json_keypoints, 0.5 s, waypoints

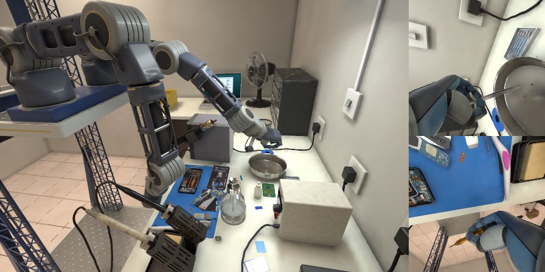R 505 -173 60, -61 71 -36, -10 -51 -85, 0, tips 20 36 102, 20 49 106, 4 41 103, -9 32 50. L 916 102 97, 9 47 -88, -98 -10 -15, 0, tips 15 -31 90, 17 -43 92, 6 -36 57, -8 -34 51. Camera 813 -630 516, -21 87 -45, 98 20 -6
{"right": {"points": [577.9, -258.1, 102.2, 506.3, -167.5, 68.1, 504.2, -177.8, 51.1], "thumb": [19.6, 36.2, 101.7], "index": [20.2, 48.7, 105.7], "middle": [4.3, 40.8, 103.1], "ring": [-8.5, 32.0, 49.6]}, "left": {"points": [906.1, 45.5, 202.8, 906.5, 101.0, 95.9, 926.1, 103.0, 98.9], "thumb": [14.7, -31.0, 90.2], "index": [16.5, -42.7, 91.8], "middle": [5.7, -36.5, 57.3], "ring": [-8.4, -34.2, 51.5]}}

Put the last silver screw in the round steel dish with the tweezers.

{"right": {"points": [577.9, -258.3, 102.2, 506.2, -167.7, 68.1, 504.2, -177.9, 51.1], "thumb": [15.5, 40.6, 100.1], "index": [18.5, 41.2, 103.1], "middle": [4.5, 40.8, 103.1]}, "left": {"points": [906.2, 46.1, 200.5, 906.6, 101.6, 93.7, 926.2, 103.6, 96.7], "thumb": [15.5, -33.5, 89.1], "index": [16.2, -40.2, 90.0], "middle": [5.7, -36.5, 58.3], "ring": [-8.4, -34.2, 51.4]}}
